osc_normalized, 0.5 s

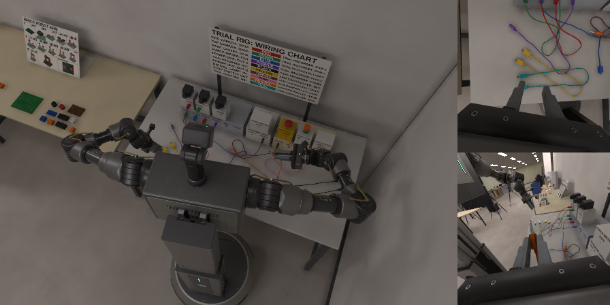R 385 -275 357, 2 97 -25, 100 -2 0, 14. L 392 341 209, 34 -16 -93, -42 -91 0, 36. Base. Camera -449 -226 1874, 47 10 -88, 20 -98 -1

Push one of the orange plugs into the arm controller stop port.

[-0.031, 0.014, 0.061, 0.030, 0.007, 0.042, 1.00, 0.000, 0.000, 0.000, 0.000, 0.000, 0.000, 0.35, 0.000, 0.000, 0.001]
